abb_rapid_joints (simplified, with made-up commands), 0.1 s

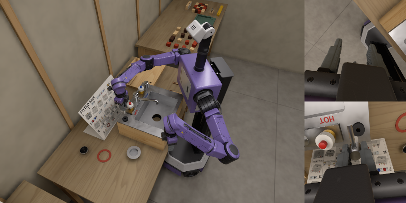R joints 93 -4 104 51 40 129 43, 560 61 298, -4 2 -100, 55 83 -1, 23. L joints 153 100 53 128 -13 -157 101, 340 400 326, 0 0 -100, 0 -100 0, 51. Torso joints 761. Base. Camera 540 917 1323, -13 -64 -76, -98 20 0
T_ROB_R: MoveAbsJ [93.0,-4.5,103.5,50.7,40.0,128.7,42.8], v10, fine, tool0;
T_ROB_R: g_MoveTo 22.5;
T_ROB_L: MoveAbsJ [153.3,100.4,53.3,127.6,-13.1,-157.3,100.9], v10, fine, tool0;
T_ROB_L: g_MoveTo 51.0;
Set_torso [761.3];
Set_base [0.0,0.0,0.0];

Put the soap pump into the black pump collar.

T_ROB_R: MoveAbsJ [88.6,-5.8,103.9,49.7,38.6,123.9,46.5], v300, fine, tool0;
T_ROB_R: g_MoveTo 0.1;
T_ROB_L: MoveAbsJ [153.3,100.5,53.3,127.7,-13.0,-157.4,101.0], v10, fine, tool0;
